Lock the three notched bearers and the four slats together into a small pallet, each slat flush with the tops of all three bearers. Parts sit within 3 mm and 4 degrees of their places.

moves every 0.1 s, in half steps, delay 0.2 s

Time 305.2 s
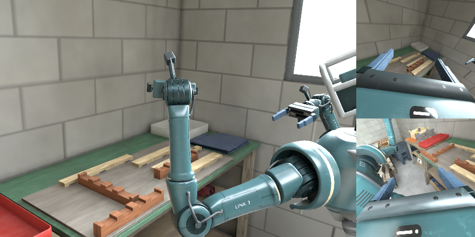C515 R607579543419530450448502585110e691626567 L496540487492512599600504508110e511606416

hold
R500494500 L500494500
R500480500e500482500 L500482500e500480500
R500464500e500464500 L500464500e500464500
R500450500e500452502 L500450500e500450498
R500448500e498450504 L500448500e500448496
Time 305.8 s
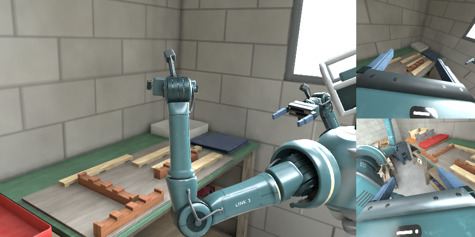C515 R607576543419530450448502585110e691624567 L496537487492512599600504508110e511604416

R500450500e498452502 L500450500e500450496
R500456500e500456500 L500456500e500456500
R500468500e504464496 L500466500e500468506
R500484500e504480494 Le502486508
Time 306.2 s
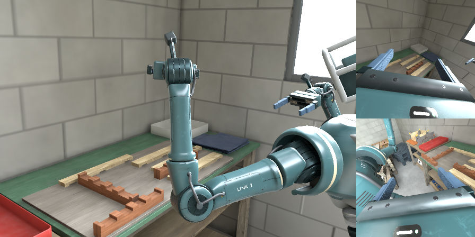C515 R607565543419530450448502585110e691614568 L496527487492513599600504508110e511593415

L500496500
hold
hold
hold
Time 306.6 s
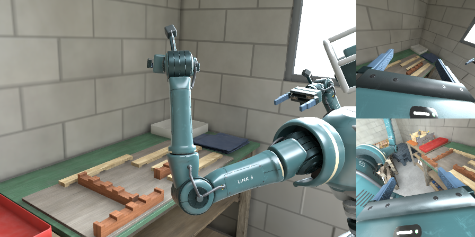C515 R607563543419530450448502585110e691609567 L496524487492513599600504508110e511589416

hold
B501500504
B504501512
B508502521
B512504531
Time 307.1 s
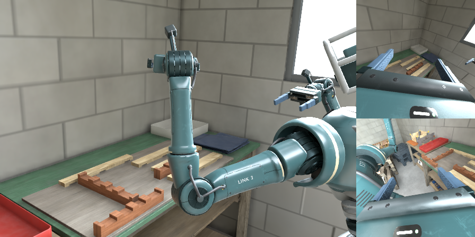C515 R606562543419530449447502585110e691609567 L496524486491512599600504509110e511589416

B515505539
B518506548
B520506555
B523507563
